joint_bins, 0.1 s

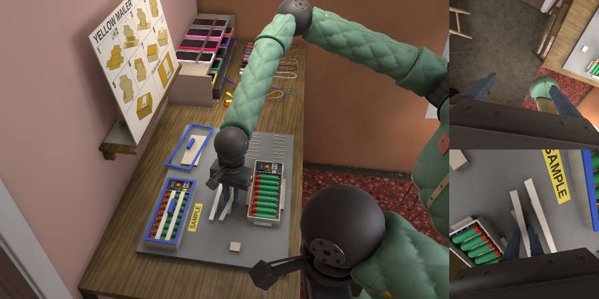R joints 111 17 -114 96 -71 72 2, 763 75 39, 0 0 -100, 94 -35 0, 19. L joints 146 72 -121 104 111 -108 31, 630 536 325, 0 0 -100, 0 -100 0, 110. Torso joints 490. Camera 741 786 865, 4 -74 -67, -100 -4 -2

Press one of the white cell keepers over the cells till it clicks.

128 128 128 128 128 128 128 30 128 128 128 128 128 128 128 255 128
